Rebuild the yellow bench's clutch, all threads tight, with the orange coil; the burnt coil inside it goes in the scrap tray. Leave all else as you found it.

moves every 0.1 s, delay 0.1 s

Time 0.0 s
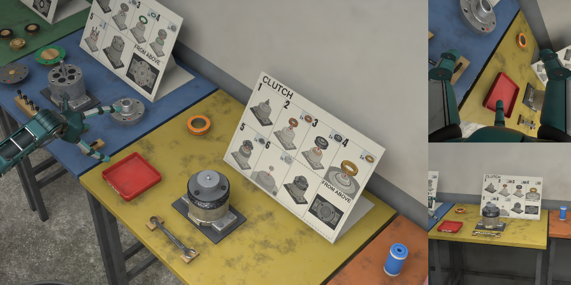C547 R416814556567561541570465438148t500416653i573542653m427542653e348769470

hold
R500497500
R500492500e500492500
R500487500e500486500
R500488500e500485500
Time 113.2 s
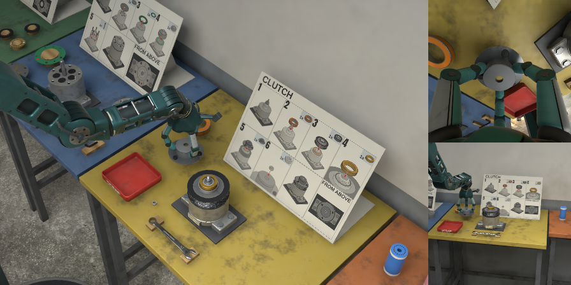C547 R477826549500600499446499416054t500464653i530517652m469518652e413752500

R501523500m520485491
R500514499m520485491
R501505499m520485491
Rm520485491
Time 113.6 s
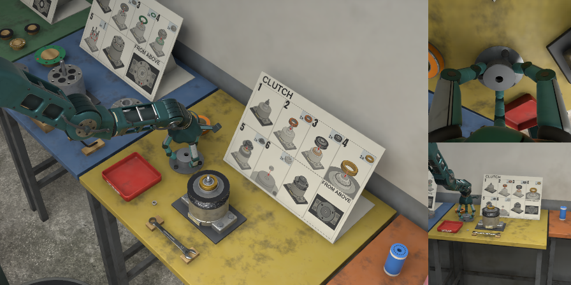C547 R477835549500600500446500416054t500464653i530517652m469518652e417749503

Rm520485491
Rm520485491
Rm520485491
Rm520485491
R500500500t500509498i490494497m511492497
R500500500500499500500t500501500i500500501m501500500
Rt500499500i501500500m499500500
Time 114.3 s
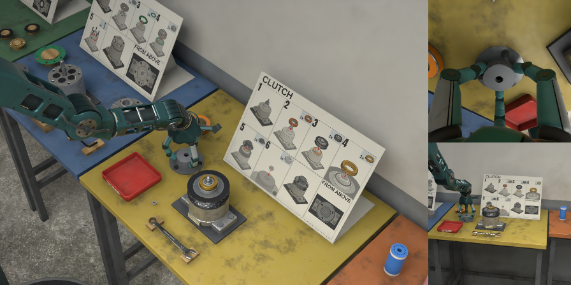C547 R477835549500600500446500416054t500464653i530517652m469518652e417749503

R500501500500499500500t500498500i501501500m499501500
Ri501501499m499501499
Rt500498500i502501500m498501500
Rt500492500i508504500m493504500
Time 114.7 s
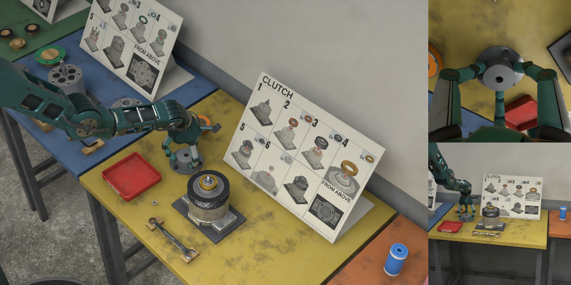C547 R477835549500600500447500415059t500462653i532519653m467519653e417748503

hold
Rt500495500
hold
R500490500500502500500t500506500i496497500m505497500
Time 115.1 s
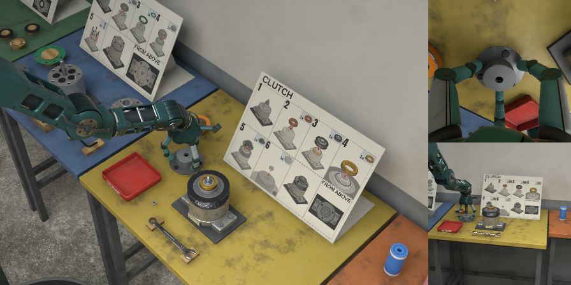C547 R477835549500600500448500415073t500454653i539522653m461522653e417748503

R500472498500506500500m505497500
R501458495500509500500t500506500
R503450490500511500500t500505500i495497500m505497500
R504448486500511501500t500505499i495497499m505497499
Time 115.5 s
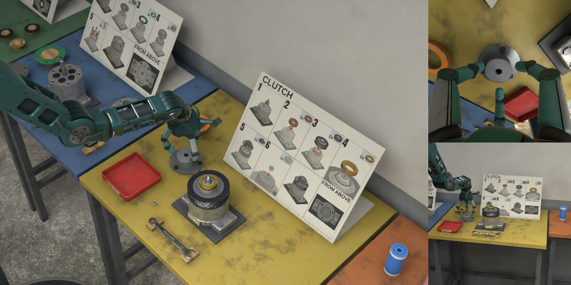C547 R477825549501600500441501419064t500460653i535520653m465520653e412753500

R505448484499511501500t500514496i484491495m517490495
R507452481499511501500t500503499i497499499m503498499
R509460477499510501500t500498501i502501501m498501501
R511471469500510501500t500493502
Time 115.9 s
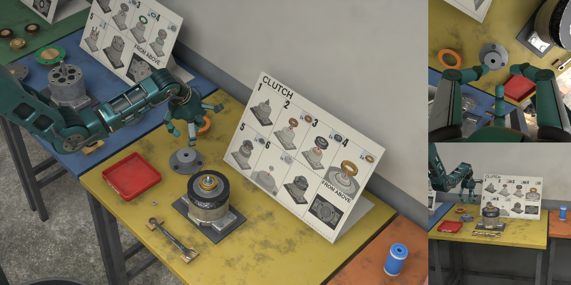C547 R479803542501600500429501429040t500471650i525514650m476514650e410755496

R515484459500511500500m495503501
R517495452499511500500
R518501449499510501500
R518502449500510501500
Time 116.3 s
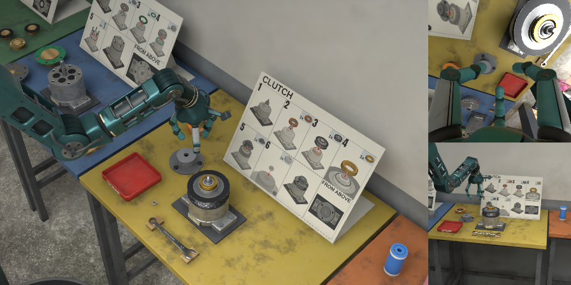C547 R485795526501600500419501441055t500464652i531518652m469518652e411755491

R519503448500511500500
R516502456499509499500
R510501471499506500500
R505501485499503500500
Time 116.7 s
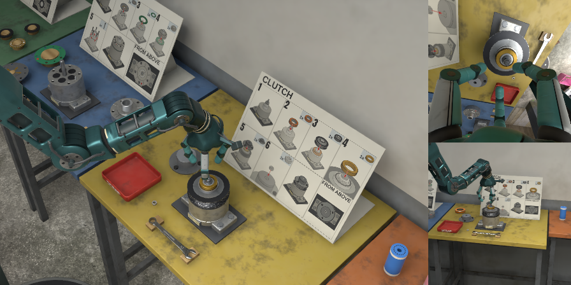C547 R492796505500600500411500454056t500464652i531518652m468518652e414755484

hold
hold
hold
hold
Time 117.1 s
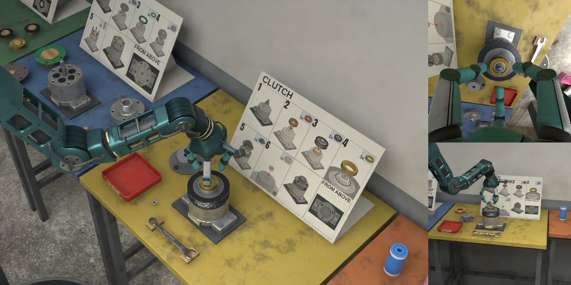C547 R493797501500600500410500456056t500464652i531518652m468518652e414755482

R500507500500502500500t500502500i498499500m502499500
R500515499501505500500t500504499i496497499m504498499
R500519500501506500500t500512497i485491495m515492496
R500518500500506500500t500502500i498499500m502499500
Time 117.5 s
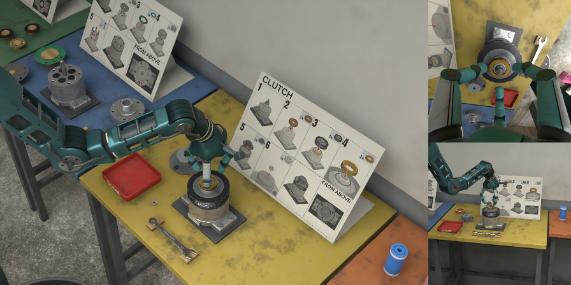C547 R493800501500600500409500459053t500465652i530517652m470518652e414755482

R500514500500505500500t500498501i503502501m498501501
R500509500
R500504500500501499500m496502501
hold
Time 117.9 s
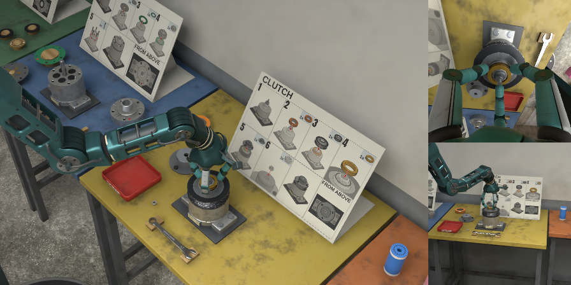C547 R493806501500600500406500465048t500467652i528516652m472516652e413756482

R500500500
hold
Rt500503500i498499500m502499500
R500500500500499500500t500505500i496498500m504498500
R500500500500497500500t500505500
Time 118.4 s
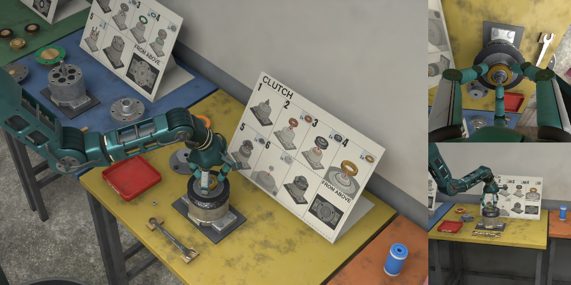C547 R493806501501600500406501465049t500468652i528516652m471517652e412756482

R500500500500496500500t500505500i496498500m504498500
R500500500500497500500t500499500i496498500m499500500
R500500500500497500500t500506498i493496498m507496498
R500500500500493500500t500518492i478488489m523487489
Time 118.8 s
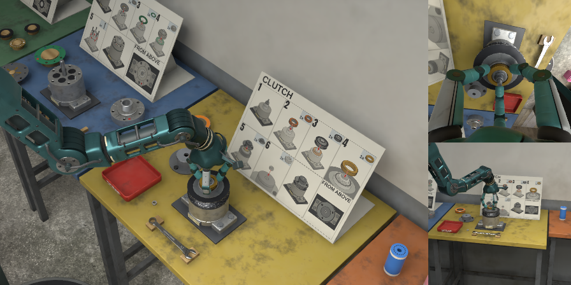C547 R493806501501600500408501461044t500470653i525515653m473516653e412756482

R500500500500475501500t500530485i467481478m535480478
R500500500500456501500t500532483i464479474m537478474
R500499499500446500500t500531484i464479475m536479475
R500499499500444499500
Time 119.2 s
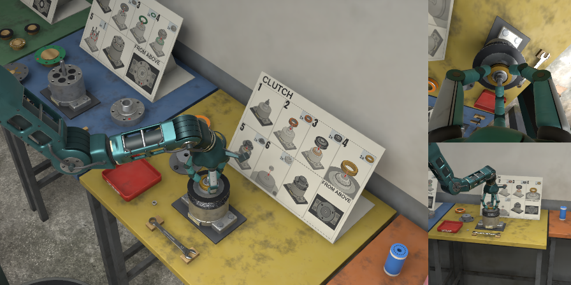C547 R493806501500600500433500426039t500473652i524514652m475514652e415755481

R500499499500443500500
R500499499501443500500
R500499499501444500500
R501499498500445500500
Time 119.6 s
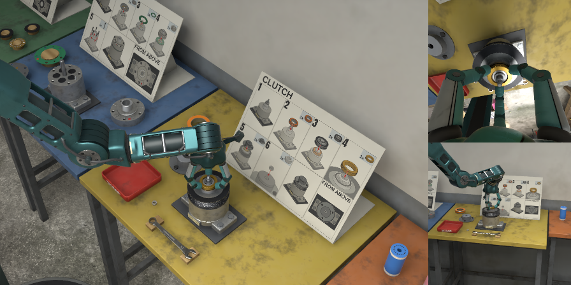C547 R493806501501600500507500400039t500473652i524514652m475514652e427747479

R501499498500448501500
R501499498500453501500
R501499498499464501500
R501499499499482500500
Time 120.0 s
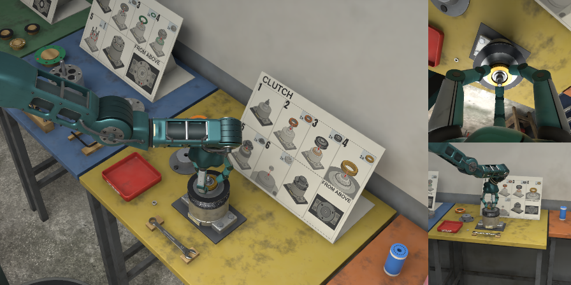C547 R493806501500600501571500429039t500473652i524514651m475514652e441732481

hold
hold
R501499499500501500500t500523489i472484483m529483483
R501499499500502500500t500508497i490494496m511494496
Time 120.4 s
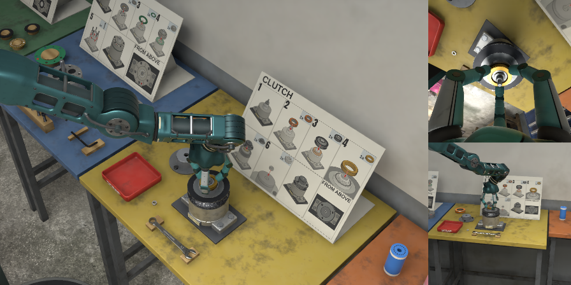C547 R493806501500600500577500436039t500473652i524514651m475514652e444727483

R501499499500503500500t500499500i500500501m499500500
R501499499499507500500t500499500i501501500
R501499499499523500500t500499500i501501500m499501500
R500500499500541500500t500499499i502501499m498501499
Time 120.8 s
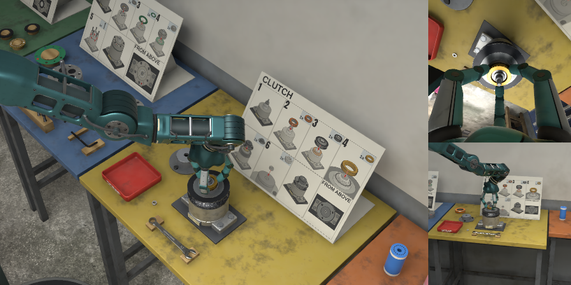C547 R493806501500600500571500429043t500470652i525515652m474515652e443729482

R499501499501551500500m498501500
R499500500501554500500
R499500500500556500500
R499501500500556500500m501500500
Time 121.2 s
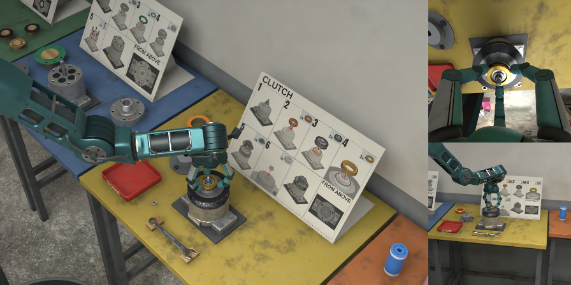C547 R494806501500600500504500400047t500468651i527515652m472516652e430744479

R499501500500556500500
R499500500500556500500
R499500501500556500500
R500500501500554499500
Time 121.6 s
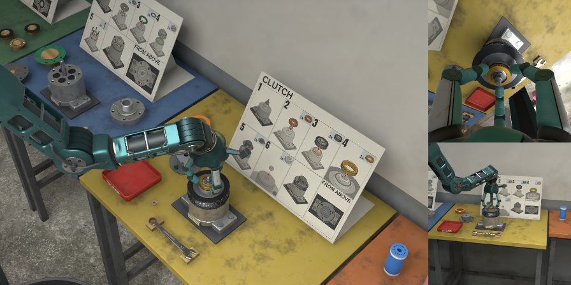C547 R493806501499600500430500429047t500468651i527516652m472516652e417754480

R501500501500537499500
R500500501500516499500i501500500
hold
hold
